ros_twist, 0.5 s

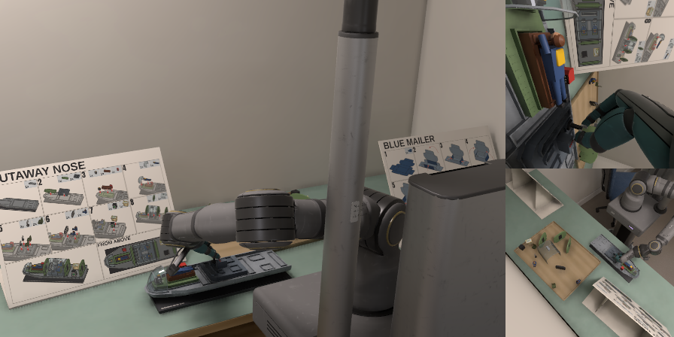R 403 172 78, 3 -71 -70, 100 -1 5, 4, tips 13 27 104, 14 49 106, 5 38 53. Base. Camera -663 618 710, 84 -43 -34, -45 -89 2

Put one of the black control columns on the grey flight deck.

twist: {linear: {x: 0.000, y: 0.000, z: 0.000}, angular: {x: 0.00, y: 0.00, z: 0.00}}
gripper: {position: 0.013}
thumb: {thumb_x: -0.001, thumb_y: -0.027, thumb_z: 0.003}
index: {index_x: -0.001, index_y: 0.029, index_z: 0.002}
middle: {middle_x: 0.000, middle_y: 0.000, middle_z: 0.000}
cmd_vel: {linear: {x: 0.000, y: 0.000}, angular: {z: 0.000}}
